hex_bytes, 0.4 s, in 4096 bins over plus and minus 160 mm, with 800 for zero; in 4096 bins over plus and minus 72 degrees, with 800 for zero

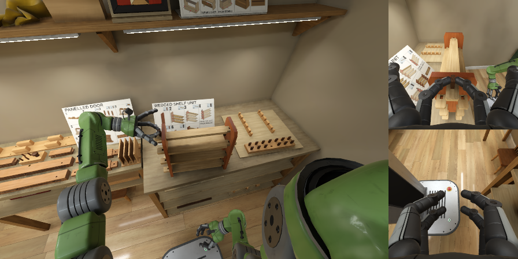R 43 1008 93, -67 71 -22, -31 0 95, 30, tips 18 -23 146, 18 23 146, -18 23 146, -18 -23 146. L -164 490 448, 94 32 15, 16 1 -99, 126, tips 18 102 129, 18 -101 130, -18 -10 146, -18 10 146. Base. Head -18 48. Camera 1651, 0 74 67, 100 0 0

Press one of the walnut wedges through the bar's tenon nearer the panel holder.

800800800800800800C3E8008008008008008008008008008008008007F37FC81580D7EA7FD000800800800800800800800800800800800800800800800800800
